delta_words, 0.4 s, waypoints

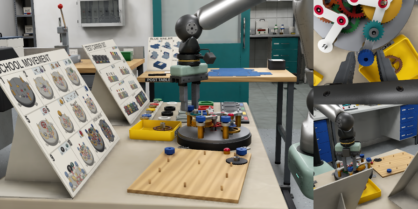R 91 246 1234, 1 100 0, -75 0 -66, 34. Base. Camera 337, 0 19 98, 100 2 0

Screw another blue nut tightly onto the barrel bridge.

R right 0 ccw 5 close 34 B500500500
